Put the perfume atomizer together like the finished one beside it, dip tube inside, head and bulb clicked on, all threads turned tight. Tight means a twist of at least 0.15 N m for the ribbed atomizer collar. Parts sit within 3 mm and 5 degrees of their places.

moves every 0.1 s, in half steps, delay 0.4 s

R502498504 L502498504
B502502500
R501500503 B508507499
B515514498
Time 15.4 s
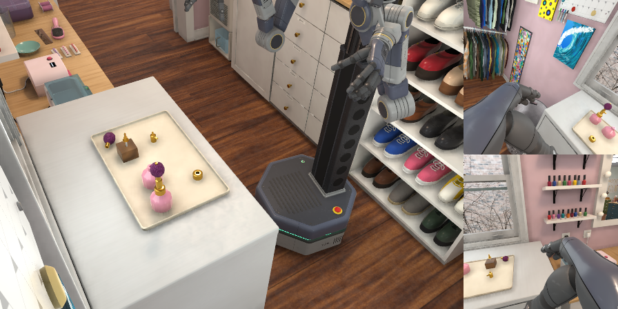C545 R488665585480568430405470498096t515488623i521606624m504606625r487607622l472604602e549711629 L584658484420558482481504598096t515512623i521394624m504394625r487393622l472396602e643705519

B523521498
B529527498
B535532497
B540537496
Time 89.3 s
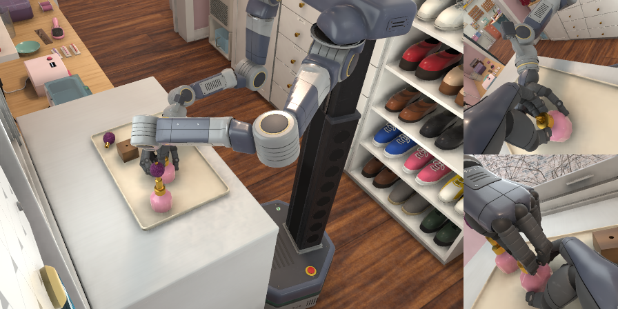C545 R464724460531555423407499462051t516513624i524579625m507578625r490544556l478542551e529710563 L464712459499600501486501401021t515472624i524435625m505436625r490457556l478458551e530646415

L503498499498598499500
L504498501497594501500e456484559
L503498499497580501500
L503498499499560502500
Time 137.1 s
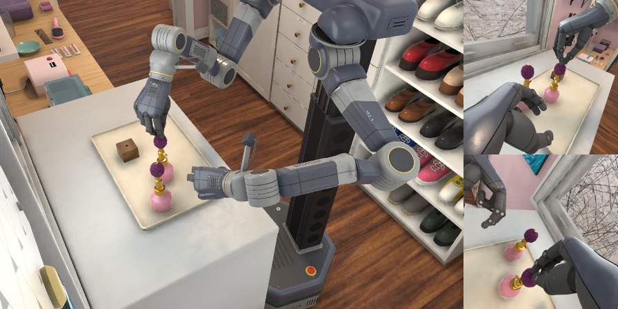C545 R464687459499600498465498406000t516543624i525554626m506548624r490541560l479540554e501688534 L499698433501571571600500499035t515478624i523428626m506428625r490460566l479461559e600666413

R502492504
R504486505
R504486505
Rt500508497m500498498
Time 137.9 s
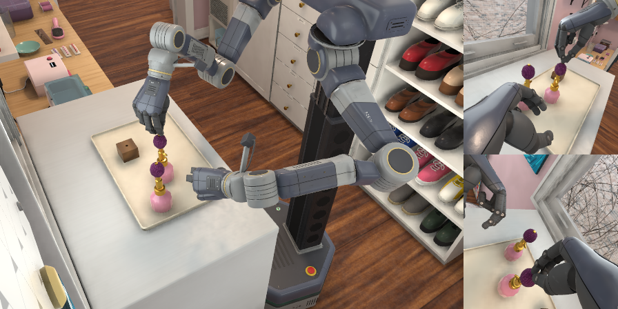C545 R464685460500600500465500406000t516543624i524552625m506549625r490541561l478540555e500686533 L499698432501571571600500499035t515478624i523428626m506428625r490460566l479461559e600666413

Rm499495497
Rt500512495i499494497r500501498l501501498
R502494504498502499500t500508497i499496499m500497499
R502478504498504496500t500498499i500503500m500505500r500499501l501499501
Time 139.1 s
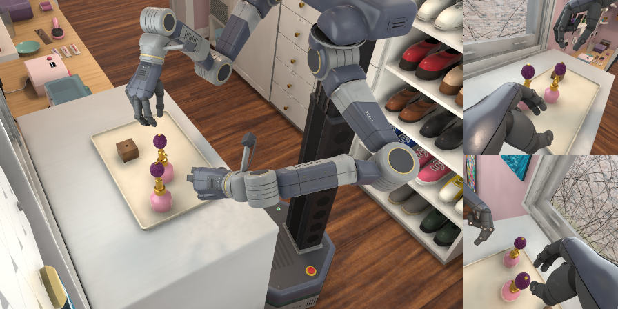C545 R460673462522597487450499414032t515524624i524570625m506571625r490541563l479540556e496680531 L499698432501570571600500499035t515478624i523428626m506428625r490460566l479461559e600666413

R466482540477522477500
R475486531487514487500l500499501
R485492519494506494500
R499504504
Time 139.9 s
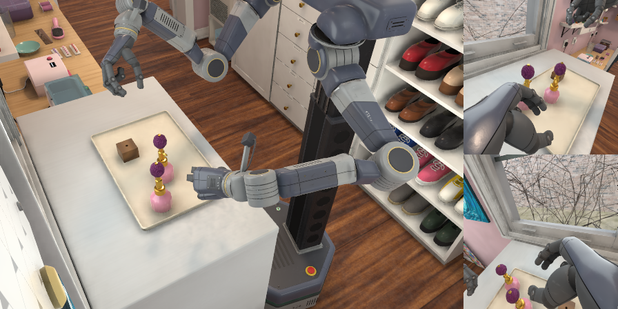C545 R445664475545571446423500436036t515522624i523572625m506572625r490540566l478539560e495683535 L499698432501571571600500499035t515478624i523428626m506428625r490460566l479461559e600666413

hold
hold
hold
hold
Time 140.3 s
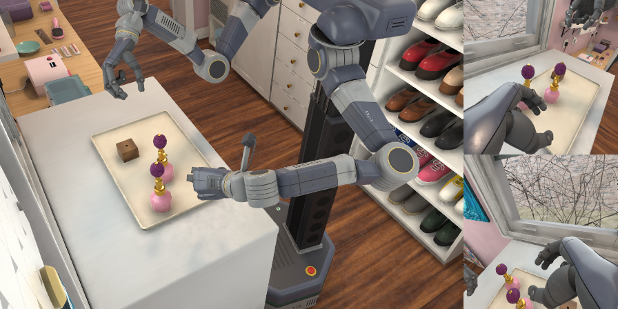C545 R446665474545571446423500436036t515522624i523572625m506572625r490540566l478539560e496684535 L499698432501571571600500499035t515478624i523428626m506428625r490460566l479461559e600666413

hold
hold
hold
hold
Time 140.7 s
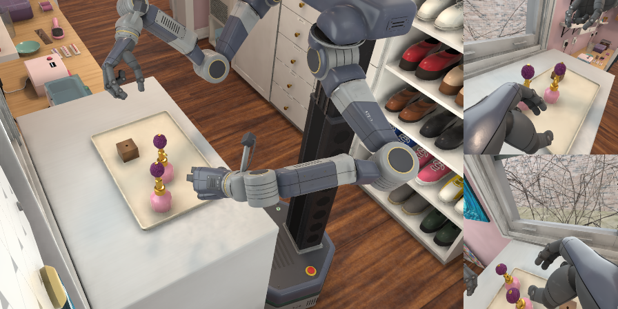C545 R446665474545571446423500436036t515522624i523572625m506572625r490540566l478539560e495684535 L499698432501571571600500499035t515478624i523428626m506428625r490460566l479461559e600666413

hold
hold
hold
hold
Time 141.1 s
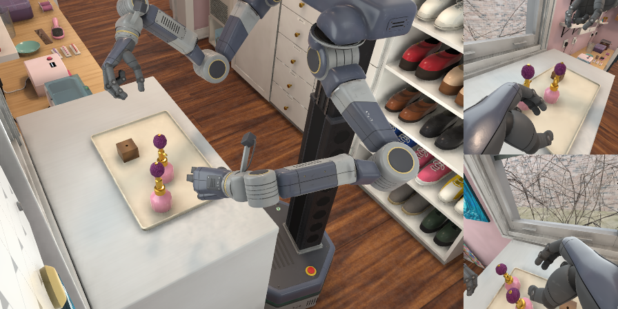C545 R446665474545571446423500436036t515522624i523572625m506572625r490540566l478539560e496684535 L499698432501571571600500499035t515478624i523428626m506428625r490460566l479461559e600666413

done
